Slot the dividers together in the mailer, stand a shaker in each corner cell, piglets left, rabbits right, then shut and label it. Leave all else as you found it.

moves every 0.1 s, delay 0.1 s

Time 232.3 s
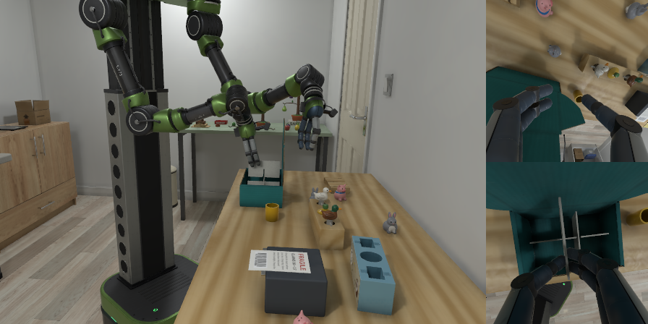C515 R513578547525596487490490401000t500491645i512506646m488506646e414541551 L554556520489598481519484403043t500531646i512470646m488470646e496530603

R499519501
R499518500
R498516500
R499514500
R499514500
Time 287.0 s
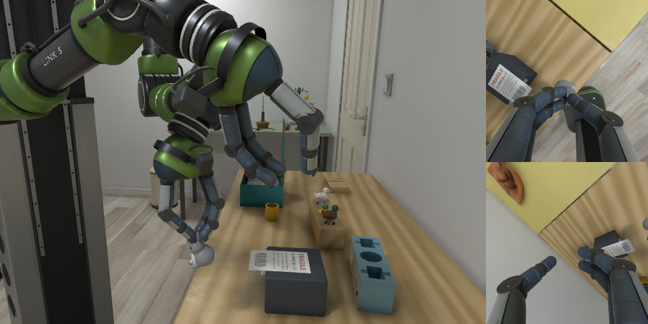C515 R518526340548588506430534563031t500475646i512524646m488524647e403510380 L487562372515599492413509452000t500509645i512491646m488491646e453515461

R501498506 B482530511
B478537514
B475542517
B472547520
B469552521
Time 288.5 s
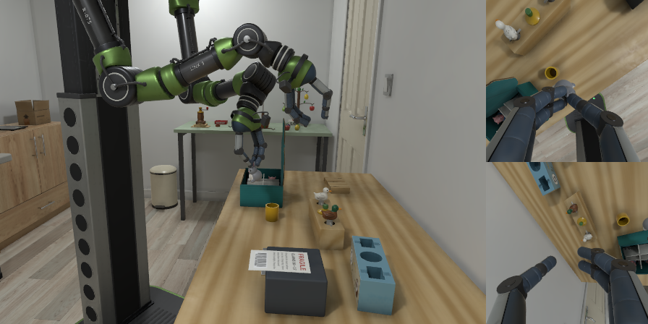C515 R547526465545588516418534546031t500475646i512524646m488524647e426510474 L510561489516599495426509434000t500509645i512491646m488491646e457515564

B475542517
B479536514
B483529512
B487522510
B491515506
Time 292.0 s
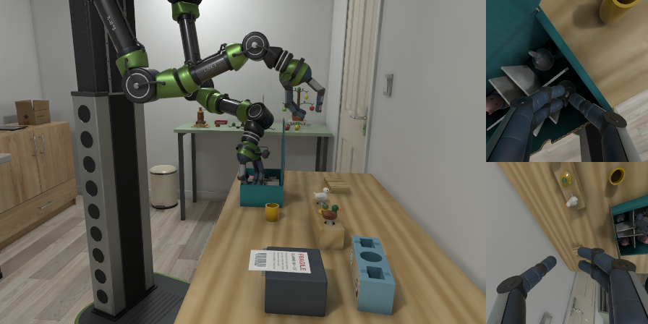C515 R551526500544588519415534540031t500475646i512524646m488524647e429510505 L510593527512599500428509431009t500513645i512487647m488487646e455514596

hold
R496504501500500501500 L499495501
R491512502499499504500 L499487501
R483524504498498508500 L500476500
R474536506497497512500 L500466500
R468544510497495515500 L500462503500505496500t500509501i500491500m500491501
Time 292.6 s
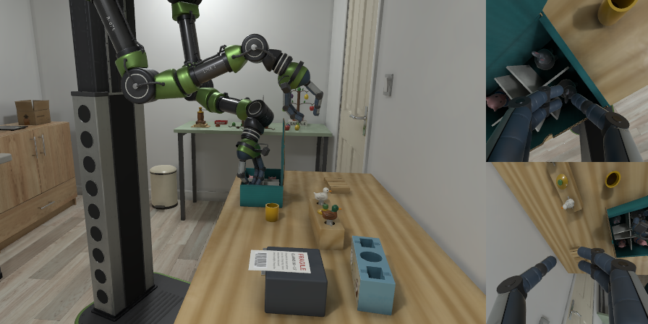C515 R548530501541589519413531539031t500475646i512524646m488524647e428510505 L510589527512599500428509431012t500515645i512486647m488486646e454515597

R465545514497494518500 L501463508499514490500t500510501i500490500
R469539517498494517500 L502470513499523484500t500508500m500492500
R477530517499495513500 L503479516499530480500
R486520513499497508500 L504486518499533479500
R493510508 L504489518500534478500
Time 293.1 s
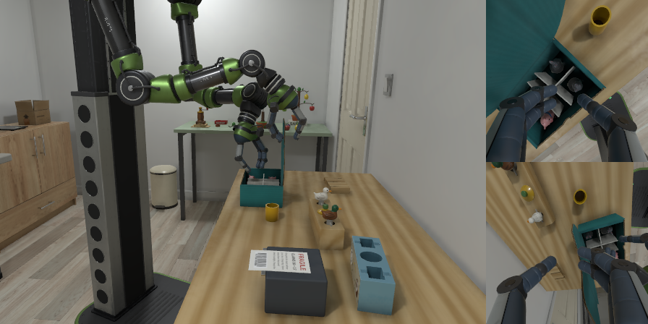C515 R535547506518597517406512532031t500475646i512524646m488524647e424512507 L512576530527596494417520448031t500525645i512477647m488477647e448516602

L504489518501534478500
R499500501500500501500 L504489518502534478500
L504489519503534478500
L505489520504535478500
L505489520505535479500
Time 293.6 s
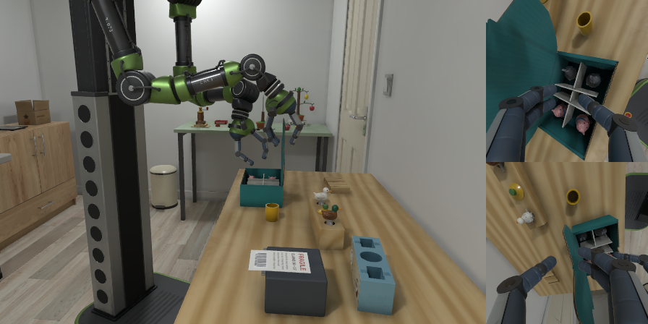C515 R534550508514597517405508531031t500475646i512524646m488524647e424512507 L514571537549584476413548492032t500525645i512476647m488476647e439516611

L505489520507535480500
L505489520508535481500
L505488520510535481500
L506487520511536482500
L506485520512536483500
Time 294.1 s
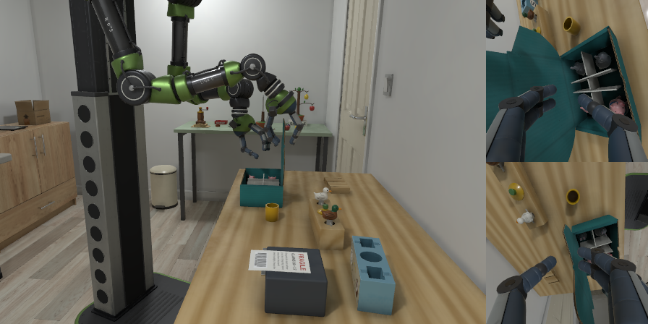C515 R534550508514597517405508531031t500475646i512524646m488524647e424512507 L517566545554572456438569538032t500525645i512476647m488476647e431515617

L507484520513535484500
L507484520514535484500
L507484520515535485500
L507483521516535485500
L508483520517535486500
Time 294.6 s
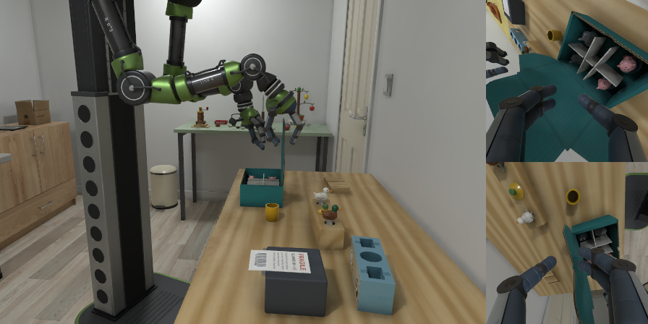C515 R534550508514597517405508531031t500475646i512524646m488524647e424512507 L520560554543570444484568572032t500525645i512476647m488476647e426514619

L508484521518534486500
L509484520518534487500
L509484520519534488500
L510483518519534488500
L510484518520534489500
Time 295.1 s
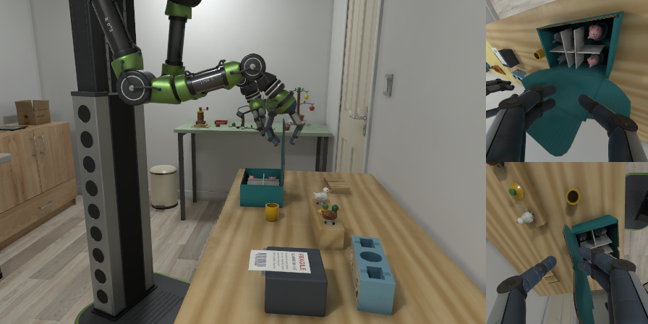C515 R534550508514597517405508531031t500475646i512524646m488524647e424512507 L524553562528578444536546581032t500525645i512476647m488476647e425514617

L511484516520534489500
L512486516521534489500
L514488515521534489500
L516491514521533489500
L519496511521533490500
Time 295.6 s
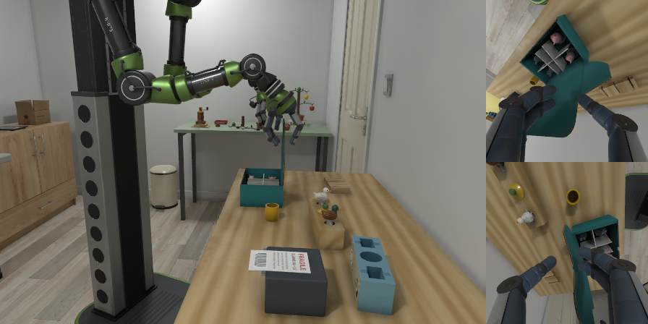C515 R534550508514598517405508531031t500475646i512524646m488524647e424512507 L529547570516589458577515561032t500525645i512476647m488476647e428515614

L521503509521533491500
L522508506518529493500
L518510504514523496500
L513508502509516498500
hold
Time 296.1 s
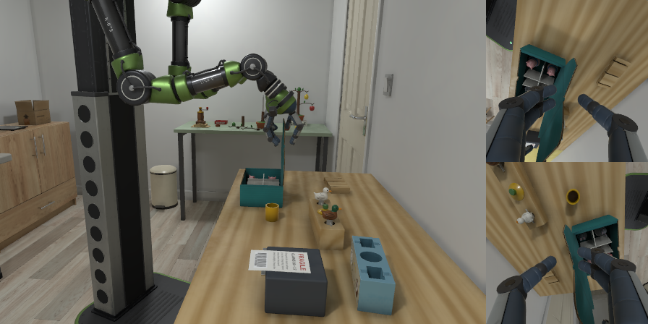C515 R534550508514598517405508531031t500475646i512524646m488524647e424512507 L537548574512597477597493523032t500525645i512476647m488476647e435516611

L502502500502504499500
hold
hold
hold
hold
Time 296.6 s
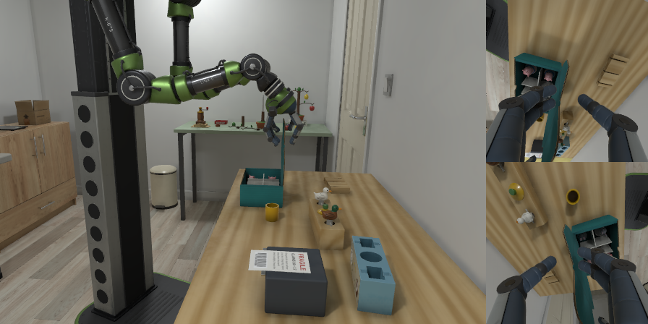C515 R534550508514598517405508531031t500475646i512524646m488524647e424512507 L539550574511597481599491514032t500525645i512476647m488476647e436516611

hold
hold
R499499499
L498499499
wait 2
R499500500 L499499500
hold
R499499501t500504500i500496500m500495500
R494494503503504502500t500505500
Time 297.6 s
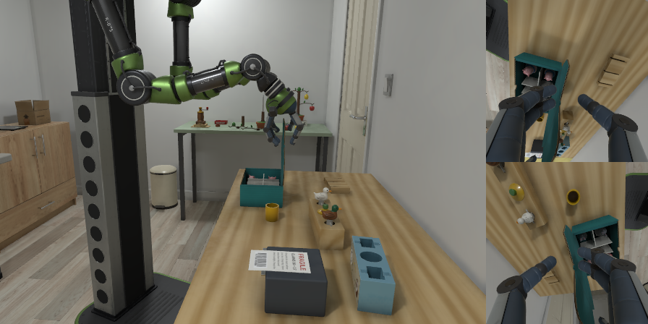C515 R534550508514598517405508531031t500475646i512524646m488524647e424512507 L539550574511597481599491514032t500525645i512476647m488476647e436516611

R488491505505509505500t500505500i500495500m500495500
R477491510507515511500t500505500i500495500m500494500
R468497515508520517500t500504500i500495500
R461512520506522521500t500501500i500499500m500499500
R459530523504523521500t500506498i500496499m500496498
